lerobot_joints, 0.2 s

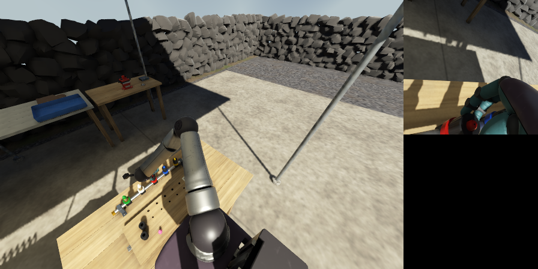R joints 32 70 46 104 60 -58 -56, 567 -22 71, -1 0 -100, 80 -60 -1, 25, tips 14 26 124, 25 65 126, 6 66 125, -10 42 57, -22 41 51. Torso joints 847. Base. Camera 1 93 887, 51 -53 -68, -72 -69 0
{"j1.pos": 31.7, "j2.pos": 70.0, "j3.pos": 46.1, "j4.pos": 104.2, "j5.pos": 59.8, "j6.pos": -58.0, "j7.pos": -55.8, "grip.pos": 26, "thumb_x.pos": 14.2, "thumb_y.pos": 25.6, "thumb_z.pos": 124.2, "index_x.pos": 24.8, "index_y.pos": 65.1, "index_z.pos": 125.8, "middle_x.pos": 6.1, "middle_y.pos": 65.6, "middle_z.pos": 124.9, "ring_x.pos": -9.9, "ring_y.pos": 41.7, "ring_z.pos": 56.9, "little_x.pos": -22.0, "little_y.pos": 41.5, "little_z.pos": 51.4, "t1.pos": 847.2, "forward.pos": 0.0, "left.pos": 0.0, "turn_left.pos": 0.0}

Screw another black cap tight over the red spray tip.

{"j1.pos": 24.3, "j2.pos": 74.8, "j3.pos": 49.2, "j4.pos": 92.6, "j5.pos": 78.7, "j6.pos": -77.6, "j7.pos": -39.1, "grip.pos": 11, "thumb_x.pos": 18.2, "thumb_y.pos": 56.8, "thumb_z.pos": 113.3, "index_x.pos": 20.9, "index_y.pos": 47.7, "index_z.pos": 119.9, "middle_x.pos": 5.3, "middle_y.pos": 52.6, "middle_z.pos": 119.1, "ring_x.pos": -10.0, "ring_y.pos": 42.0, "ring_z.pos": 56.4, "little_x.pos": -21.7, "little_y.pos": 41.6, "little_z.pos": 50.9, "t1.pos": 847.4, "forward.pos": 0.0, "left.pos": 0.0, "turn_left.pos": 0.0}
